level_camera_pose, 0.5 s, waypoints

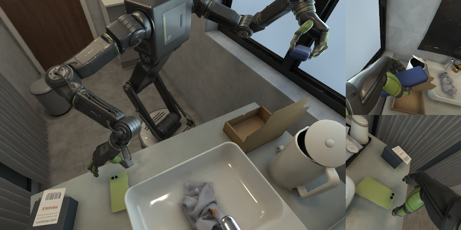R -247 642 275, -2 100 -2, -96 -2 -29, 90, tips 15 -6 124, 23 99 125, 6 99 125, -10 40 66, -21 39 59. L 454 350 581, -47 66 -59, -78 -1 62, 50, tips 15 -12 125, 21 -77 125, 5 -77 125, -13 -78 121, -28 -78 109. Base. Camera 742, -1 77 64, 100 2 0
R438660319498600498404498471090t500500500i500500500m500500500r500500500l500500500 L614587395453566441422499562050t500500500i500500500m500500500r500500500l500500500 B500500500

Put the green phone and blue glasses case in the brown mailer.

R442671308498600498404498472090m500499500l500500501 L614587395453566441422499562035t500482498i500508499m500506499r500502500l501501500
